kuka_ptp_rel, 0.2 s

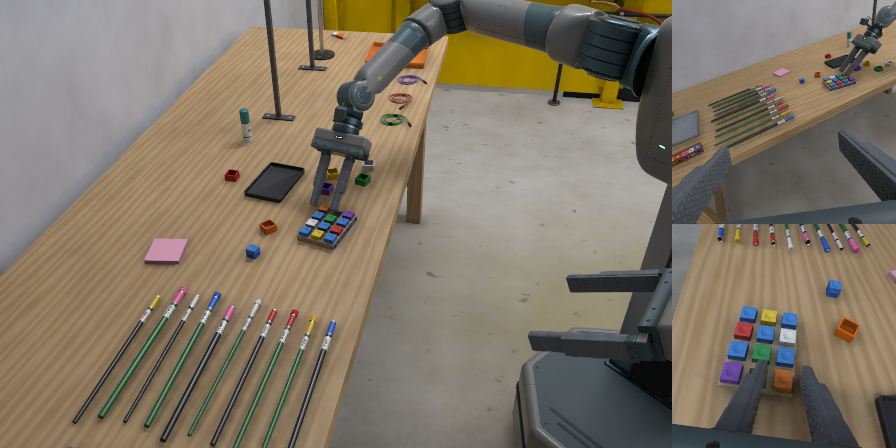R joints 107 94 -129 100 -67 29 -39, 548 -582 35, 62 31 -72, 45 -89 0, 41. L joints 50 36 -27 110 -91 71 -23, 641 89 264, 29 -85 -45, -95 -29 -6, 128. Torso joints 660. Camera 1218 406 866, -46 -65 -60, -80 60 -4

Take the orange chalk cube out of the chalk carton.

R: PTP_REL {A1 0.01, A2 -0.09, A3 -0.03, A4 -0.10, A5 0.27, A6 0.05, A7 -0.08}
R: GRIP(10.6)
